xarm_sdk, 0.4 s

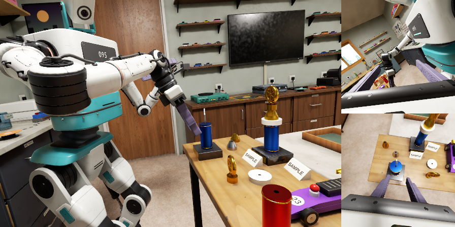R 485 -38 848, 39 18 -90, 40 -91 -1, 58. L 302 146 1067, 0 -100 -7, -91 3 -40, 128. Camera 586 -629 1031, -28 94 -20, 96 27 -10
right.set_servo_cartesian([484.6, -38.2, 848.5, -179.7, -25.5, 23.7])
right.set_gripper_position(382)
left.set_servo_cartesian([301.9, 145.8, 1066.8, -99.7, -65.8, -171.2])
left.set_gripper_position(850)

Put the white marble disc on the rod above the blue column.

right.set_servo_cartesian([510.0, -103.0, 900.5, -180.1, -25.6, 18.9])
right.set_gripper_position(455)
left.set_servo_cartesian([301.7, 145.6, 1066.9, -99.8, -65.8, -171.2])
